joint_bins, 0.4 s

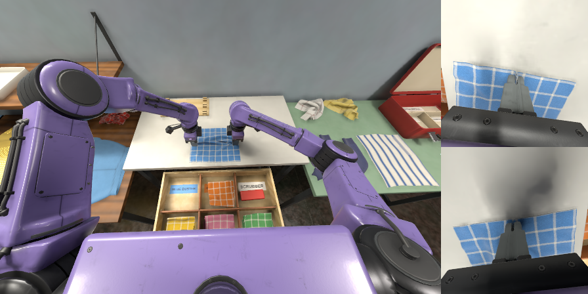R joints 64 27 105 86 -78 -110 2, 527 -90 132, 0 0 -100, -100 0 0, 2. L joints 119 4 25 88 -26 -47 -37, 526 116 132, 0 0 -100, 100 0 0, 3. Torso joints 790. Base. Camera 118 -2 749, 53 -2 -85, -3 -100 0

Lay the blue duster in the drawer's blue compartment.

144 135 129 151 155 107 155 8 159 138 131 154 136 117 133 8 128 128 128 128
